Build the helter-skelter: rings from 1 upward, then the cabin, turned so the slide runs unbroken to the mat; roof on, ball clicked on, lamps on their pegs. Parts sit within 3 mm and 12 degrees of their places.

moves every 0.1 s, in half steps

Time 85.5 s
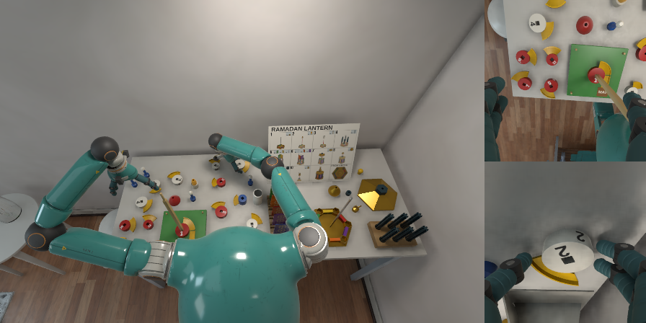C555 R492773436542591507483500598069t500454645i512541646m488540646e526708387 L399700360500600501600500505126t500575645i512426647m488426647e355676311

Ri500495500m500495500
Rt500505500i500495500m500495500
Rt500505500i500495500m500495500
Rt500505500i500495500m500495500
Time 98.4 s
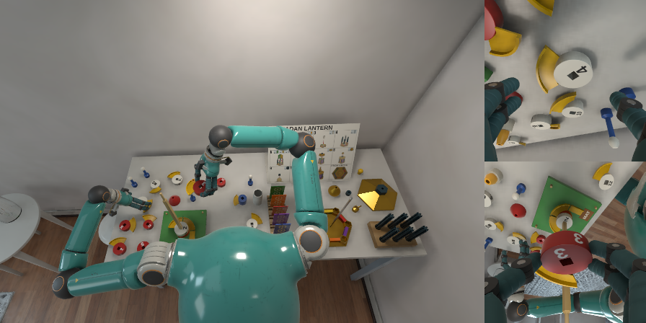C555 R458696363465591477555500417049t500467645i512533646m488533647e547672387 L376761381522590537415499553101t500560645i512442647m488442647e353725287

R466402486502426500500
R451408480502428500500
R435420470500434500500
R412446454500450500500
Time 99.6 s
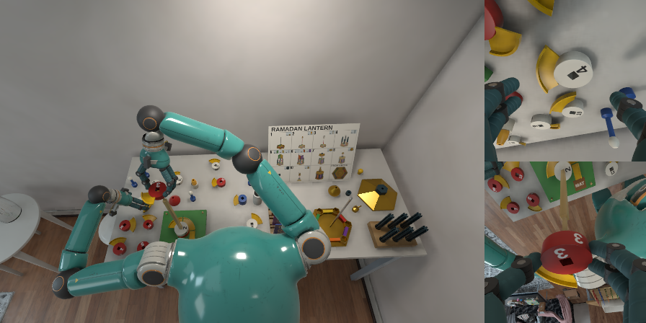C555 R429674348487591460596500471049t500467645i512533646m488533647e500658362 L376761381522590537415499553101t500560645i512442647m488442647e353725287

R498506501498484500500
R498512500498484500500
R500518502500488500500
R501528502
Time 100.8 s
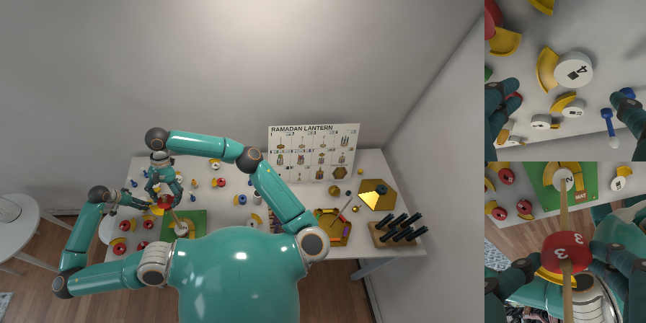C555 R429699349492591458598500481049t500467645i512533646m488533647e502673372 L376761381522590537415499553101t500560645i512442647m488442647e353725287

R499590498e510552525
R499598498e511552523
R500600498e512556519
R500598498e508558516 Le502502500
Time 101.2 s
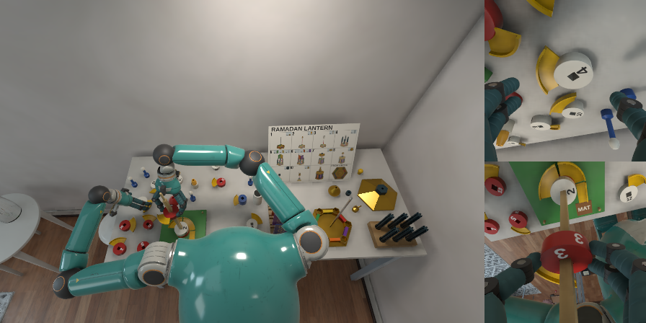C555 R429720348492591458598500481049t500467645i512533646m488533647e505686377 L376762380522590537415499553101t500560645i512442647m488442647e353725287

R499596498e508554510
R500606500e506564510
R498596500e505554505
R498598500e503556503
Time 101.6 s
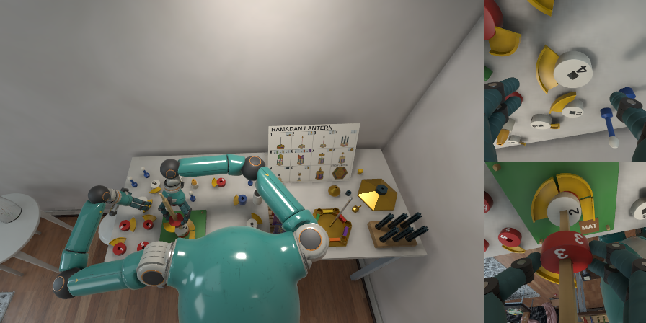C555 R429741348492591458598500481049t500467645i512533646m488533647e507697379 L376762381522590537415499553101t500560645i512442647m488442647e353725287

R498590500e502550500
R500572498
R500552498
R499526498
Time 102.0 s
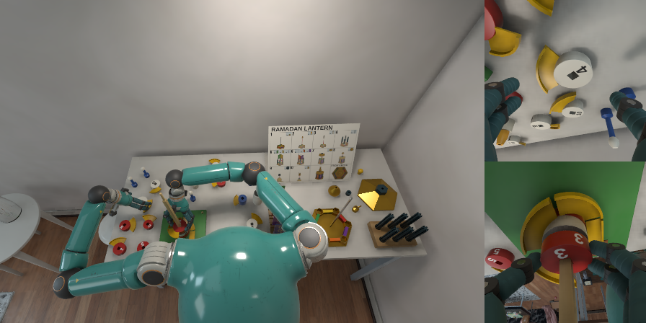C555 R429756348492591458598500481049t500467645i512533646m488533647e507706379 L376761381522590537415499553101t500560645i512442647m488442647e353726287

hold
hold
hold
R500502500t500511498i500491498m500491498 L503524505t500495500i500502500m500502500
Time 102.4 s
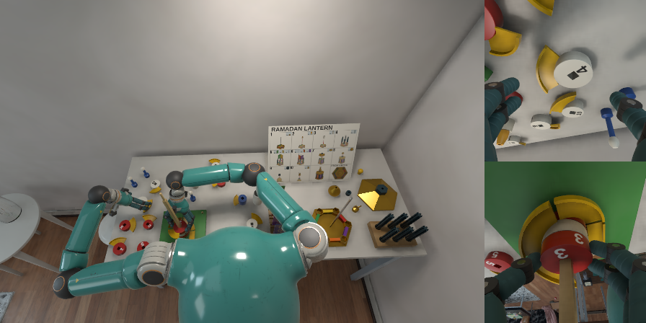C555 R429757348492591458598500481049t500467645i512533646m488533647e507707379 L376762381522590537415499553101t500559645i512442647m488442647e353726287

Rt500499500i500499500m500499500 L506548508t500486501i500509501m500509501
R498502500t500499500i500501500m500501500 L505550505t500495500i500502500m500502500
Rt500497500i500503500m500503500 L501536502t500487500i500509501m500509501
R500498500t500497500i500504500m500504500 L502520500t500505500i500499500m500499500
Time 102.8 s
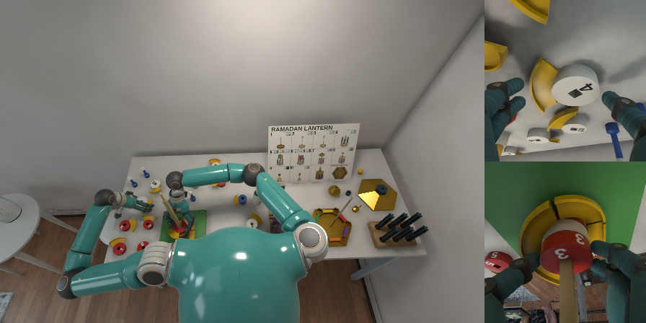C555 R428758348492591458598500482054t500464645i512536646m488535647e507707379 L377771382522590537415499553083t500548646i512448647m488448647e354729287

R501492502t500494500i500506500m500506500 Lt500499500i500506500m500506500
R503466513500510500500 L500500500t500507499i500497499m500497499
R508440529500522500500i500503500 Lt500504499
R517428547500542500500e551458529
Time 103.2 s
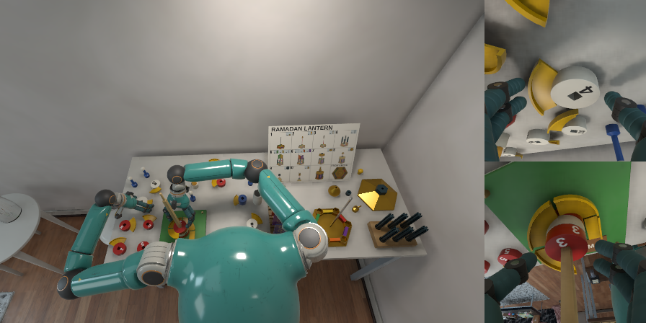C555 R429749352487591460595500470064t500459645i512540646m488540647e510704380 L377771382522590537415499553090t500554645i512447647m488447647e354729287

R534428557500556500500e571454538 Lt500502500
R569430539500556500500e605458542
R602434512500550500500e627464538
R620434496500544500500e631462527
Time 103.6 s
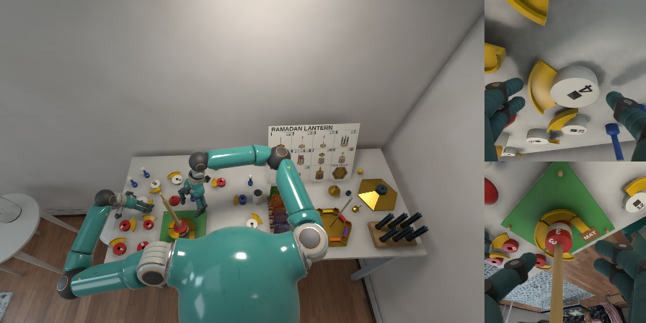C555 R446734359472591468576501435064t500459645i512540646m488540647e531694389 L377771382522590537415499553092t500555645i512446646m488446646e354729287

R624436490498540500500e630464515
R624434488500540500500e630458500
R622436488500540498500e631450486
R622434490499540498500
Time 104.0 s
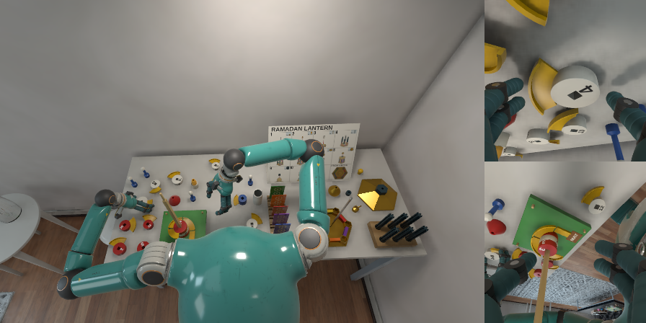C555 R472720357463591479553502415064t500459645i512540646m488541647e560685389 L377771382522590537415499553092t500555645i512446646m488446646e354729287

R622434490498540500500
R622436490498540500500
R622436488499538498500e633458427
R622434488499538498500e627460409
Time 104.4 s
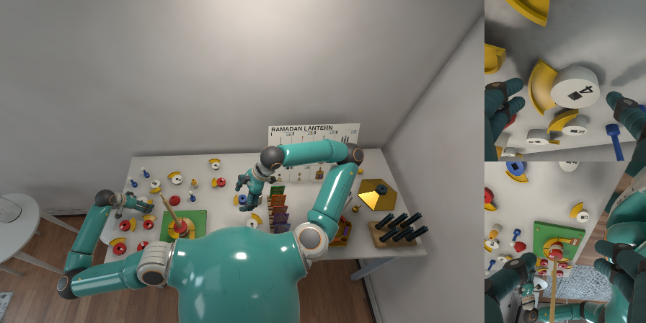C555 R498706355458590490525502403065t500459645i512540646m488541647e589676377 L377771382522590537415499553092t500555645i512446646m488446646e354729287

R622434490499540498500e624470392
R622434490498540500500e615478373
R622434490498540500500e604484356
R622432490499540498500e585488350
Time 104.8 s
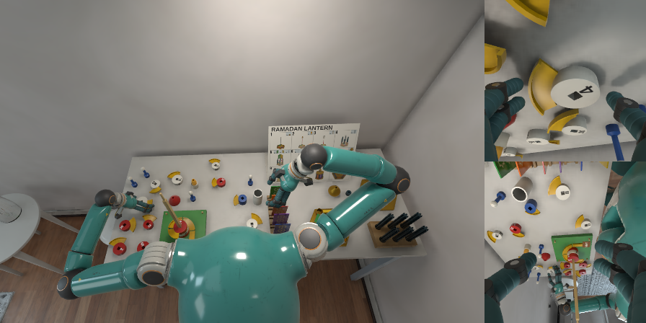C555 R524692353457590503495501400065t500459645i512540646m488541647e614671350 L377771382522590537415499553092t500555645i512446646m488446646e354729287

R620432488499538498500
R620432488500538500500
R620434489500540500500
R620434489499540498500e511506392
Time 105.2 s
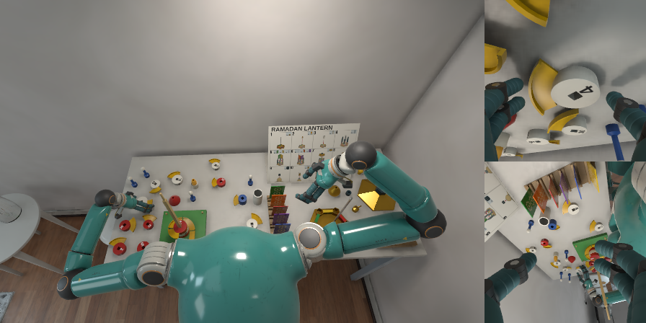C555 R550677350460590516465501406065t500459645i512540646m488541647e625671315 L377771382522590537415499553092t500555645i512446646m488446646e354729287

R615436491499536498500e503508427
R596446494500530498500e500506455
R569462494500522500500e500502475
R538480497498512500500e500500492
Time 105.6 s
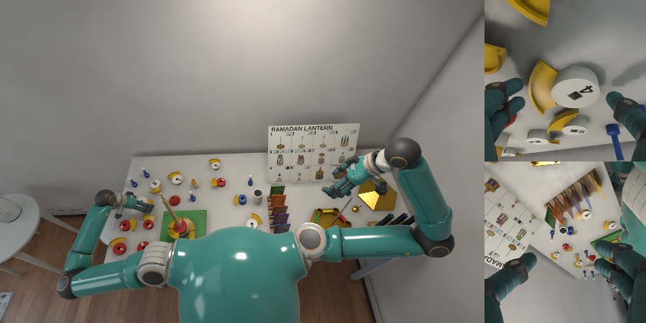C555 R568668348463590523447500415065t500459645i512540646m488541647e625672303 L377771382522590537415499553092t500555645i512446646m488446646e354729287

R514492501
hold
hold
hold
L500502500
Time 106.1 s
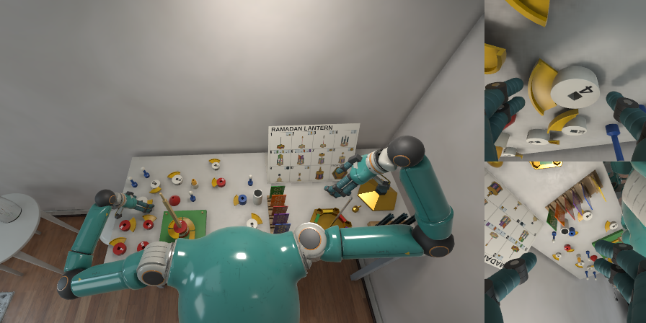C555 R569667348464591523447500415065t500459645i512540646m488541647e625672303 L377771382522590537415499553092t500555645i512446646m488446646e354729287

L500506500
L500508500
L500506500
L500506500
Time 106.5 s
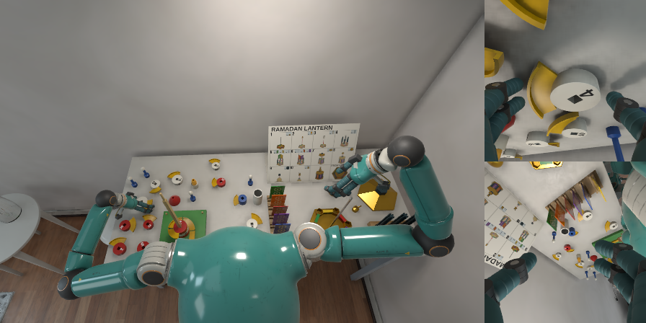C555 R569667348464591523447500415065t500459645i512540646m488541647e625672303 L377773382522590537415499553092t500555645i512446646m488446646e354729287

L500506500
L500506500
L500500500
hold
hold
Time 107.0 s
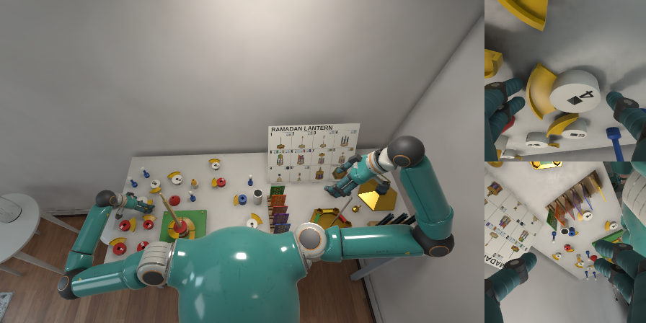C555 R569667349464591523447500415065t500459645i512540646m488541647e625672303 L377773382522590537415499553092t500555645i512446646m488446646e354730287

hold
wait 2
L500500498t500493500i500506500m500506500
hold
L500500498i500506500
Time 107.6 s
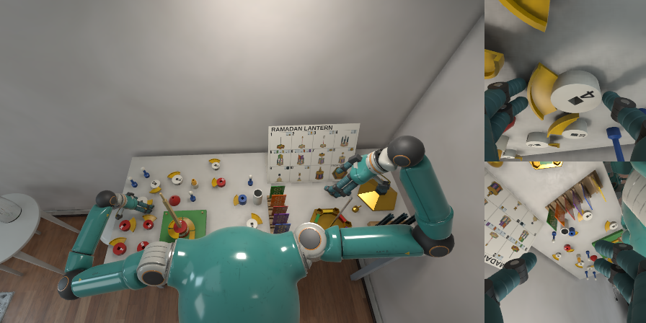C555 R569667348464591523447500415065t500459645i512540646m488541647e625672303 L377773382522590537415499553082t500550645i512450646m488451646e355730287

Lt500498500i500506500m500506500
Li500506500m500506500
Lt500499500i500506500
Lt500501500i500506500m500501500
Lt500502500i500501500
